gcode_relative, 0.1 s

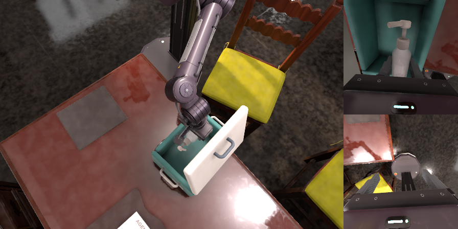R 372 57 369, 0 0 -100, 0 -100 0, 110. L 440 655 188, -8 10 -99, 13 -99 -11, 41. Camera 684 770 997, -26 -26 -93, -77 64 3

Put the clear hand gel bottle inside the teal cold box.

T2 G91 G1 X-0.6 Y1.9 Z-8.1 A0.0 B0.0 C0.0 S31.3
